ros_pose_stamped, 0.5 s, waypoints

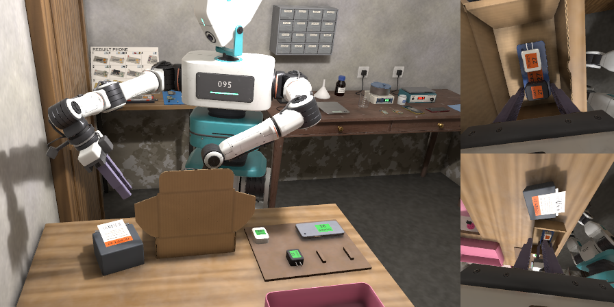R 603 -205 231, -15 48 -87, -95 -30 0, 26. L 460 11 29, 1 0 -100, -95 -30 -1, 70. Base. Camera 1541 173 818, -90 -9 -43, -12 99 4
right_pose: {position: {x: 0.6026, y: -0.2045, z: 0.2310}, orientation: {x: -0.780, y: 0.570, z: 0.209, w: 0.152}}
right_gripper: {position: 0.0261}
left_pose: {position: {x: 0.4604, y: 0.0111, z: 0.0294}, orientation: {x: -0.806, y: 0.592, z: -0.002, w: 0.002}}
left_gripper: {position: 0.0699}
base: {forward: 0.0000, left: 0.0000, turn_left: 0.000}

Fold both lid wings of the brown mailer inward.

right_pose: {position: {x: 0.6154, y: -0.2039, z: 0.2124}, orientation: {x: -0.777, y: 0.575, z: 0.203, w: 0.154}}
left_pose: {position: {x: 0.4520, y: 0.0330, z: 0.1447}, orientation: {x: -0.806, y: 0.592, z: 0.005, w: 0.006}}
left_gripper: {position: 0.0299}
